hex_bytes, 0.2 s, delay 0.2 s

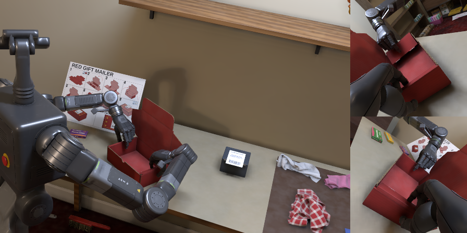R 43 1058 1427, -14 97 18, -63 -23 75, 18, tips 15 27 124, 15 75 125, 6 44 69, -10 41 62, -22 40 56. L -114 1061 1609, 14 98 -12, -64 19 74, 13, tips 15 -27 124, 15 -67 125, 6 -43 74, -10 -40 66, -21 -39 59. Base. Camera 1114, 6 48 87, 99 -12 0

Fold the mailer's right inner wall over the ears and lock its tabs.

7FB7F58698687FB7F9F9D80080C7FB800800800800800800800800800800800800800800800800800800DD9800800800800800800800800800800800800800800800800800800
